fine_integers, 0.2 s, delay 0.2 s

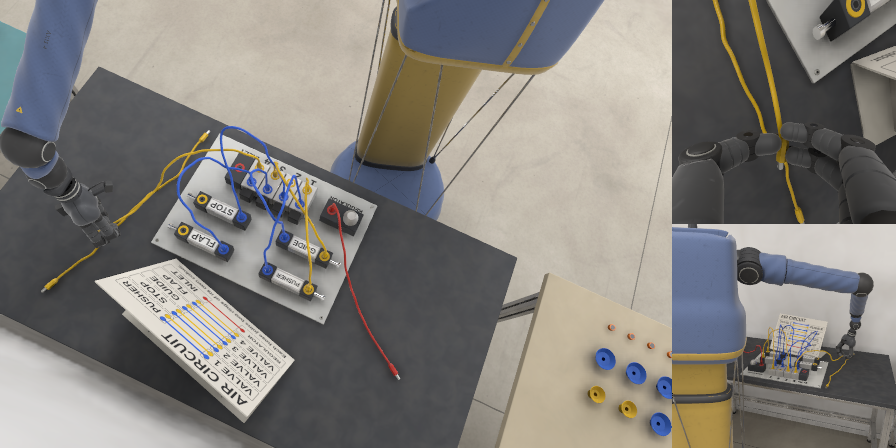R 541 -876 56, 16 18 -97, 83 51 24, 1, tips 0 -15 157, 15 5 160, -15 13 160. Base. Camera 882 -379 1251, -33 8 -94, -7 99 10
54086,-87639,5628,14845,26802,3724,123,0,-1479,15747,1517,517,15973,-1517,1271,15959,0,0,0

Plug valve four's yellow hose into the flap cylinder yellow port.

52360,-86608,7871,15486,25336,8517,0,0,-1,14802,1517,-825,15073,-1517,-122,15157,0,0,0
